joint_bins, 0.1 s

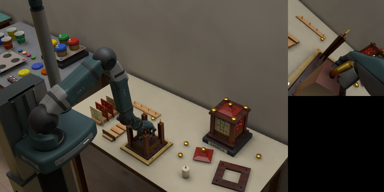R joints -77 58 116 -31 0, 160 482 66, 0 0 -100, 23 97 0, 40, tips 14 19 124, 24 73 125, 6 74 125. Torso joints 753. Base. Camera 1090 -585 1361, -53 61 -59, 79 61 -7

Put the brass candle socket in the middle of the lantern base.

128 128 128 128 128 67 128 128 128 128 128 128 128 128 128 128 128 128 128
